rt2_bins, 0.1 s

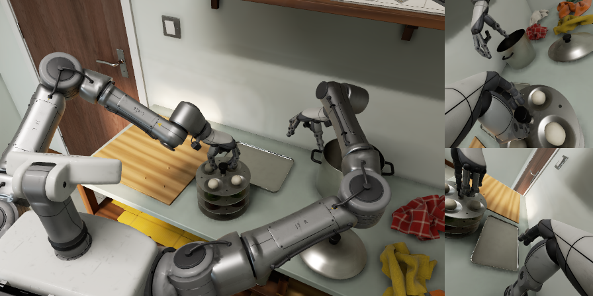R 702 -410 1048, 0 0 -100, 52 85 0, 104, tips 9 -10 133, 25 113 135, 7 113 135, -11 44 71. L 564 -160 998, -1 1 -100, -55 83 1, 37, tips 14 -24 134, 26 -78 136, 6 -77 136, -11 -44 71. Base. Camera -237 -385 1768, 74 21 -64, 27 -96 -1

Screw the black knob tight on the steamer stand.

0 128 129 128 128 128 128 0 128 128 128 128 128 128 128 128 128 128 128 128 128 128 128 128 128 167 164 128 128 128 128 128 128 128 128 128 128 128 128 128 128 128
